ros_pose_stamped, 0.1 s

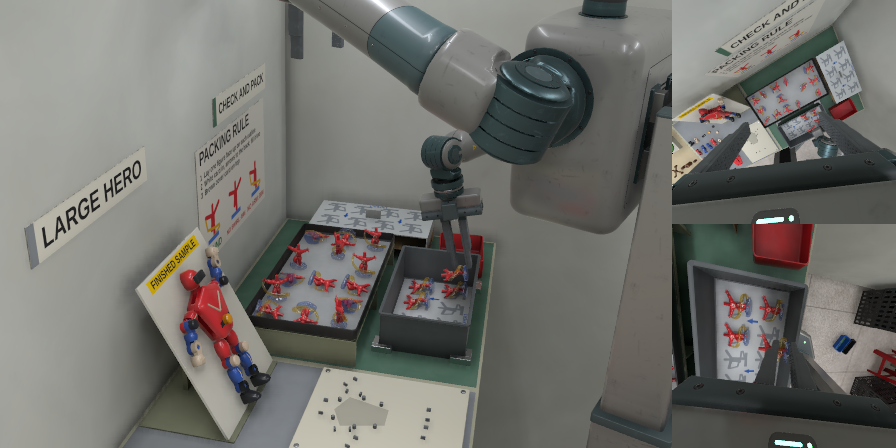R 351 -261 119, -23 -9 -97, -91 -35 24, 19. L 629 -91 585, 0 0 -100, 0 -100 0, 128. Base. Camera -278 1175 907, 51 -75 -41, -82 -57 2
right_pose: {position: {x: 0.3514, y: -0.2607, z: 0.1186}, orientation: {x: 0.818, y: -0.562, z: -0.069, w: 0.101}}
right_gripper: {position: 0.0192}
left_pose: {position: {x: 0.6288, y: -0.0913, z: 0.5854}, orientation: {x: -1.000, y: -0.001, z: 0.001, w: 0.001}}
left_gripper: {position: 0.1280}
base: {forward: 0.0000, left: 0.0000, turn_left: 0.000}

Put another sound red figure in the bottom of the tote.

right_pose: {position: {x: 0.3518, y: -0.2605, z: 0.0766}, orientation: {x: 0.819, y: -0.561, z: -0.068, w: 0.100}}
right_gripper: {position: 0.0141}
left_pose: {position: {x: 0.6289, y: -0.0915, z: 0.5854}, orientation: {x: -1.000, y: -0.001, z: 0.001, w: 0.001}}
